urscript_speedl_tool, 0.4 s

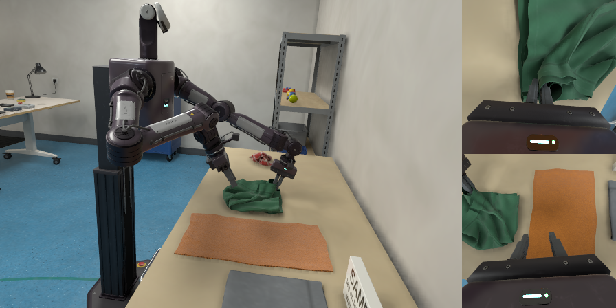R 35 434 1079, 52 85 4, 6 0 -100, 42. L 240 565 1356, -29 96 4, -95 -29 13, 5. Base. Camera 1417, 2 29 96, 100 -6 0

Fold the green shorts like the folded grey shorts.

speedl(in_tool([0.000, 0.000, 0.000, 0.00, 0.00, 0.00]), a=5) # right
rq_move(157) # right
speedl(in_tool([0.001, -0.009, 0.012, 0.03, 0.00, 0.00]), a=5) # left
rq_move(239) # left
set_base([0.000, 0.000, 0.000])
